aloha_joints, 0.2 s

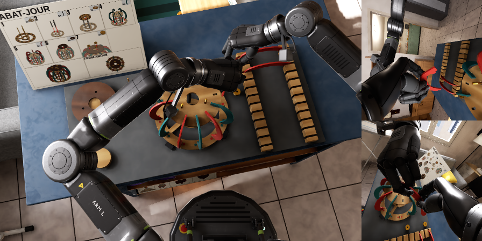R joints 97 14 -87 58 126 -67 -29, 541 50 298, -23 15 -96, 30 95 8, 1, tips 15 38 124, 24 55 125, 6 53 125, -10 43 56, -22 42 51. L joints 86 46 -70 101 112 -53 -74, 496 66 321, 53 -33 -78, 39 91 -13, 0, tips 15 -38 124, 25 -52 126, 6 -53 125, -10 -40 62, -21 -40 56. Torso joints 323. Base. Camera 138 190 1165, 27 1 -96, 0 -100 -1
[1.495, 0.807, -1.230, 1.771, 1.963, -0.928, -1.298, 0.00, 0.015, -0.038, 0.124, 0.025, -0.052, 0.126, 0.006, -0.053, 0.125, -0.010, -0.040, 0.062, -0.021, -0.040, 0.056, 1.695, 0.236, -1.520, 1.005, 2.194, -1.164, -0.504, 0.01, 0.015, 0.038, 0.124, 0.024, 0.055, 0.125, 0.006, 0.053, 0.125, -0.010, 0.043, 0.056, -0.022, 0.042, 0.051, 0.323, 0.000, 0.000, 0.000]

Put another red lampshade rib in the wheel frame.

[1.495, 0.807, -1.230, 1.771, 1.963, -0.929, -1.298, 0.00, 0.017, -0.055, 0.118, 0.022, -0.042, 0.122, 0.005, -0.043, 0.121, -0.010, -0.040, 0.060, -0.021, -0.039, 0.055, 1.695, 0.236, -1.520, 1.004, 2.194, -1.165, -0.505, 0.03, 0.015, 0.036, 0.125, 0.023, 0.056, 0.125, 0.006, 0.055, 0.125, -0.011, 0.043, 0.055, -0.022, 0.042, 0.051, 0.323, 0.000, 0.000, 0.000]
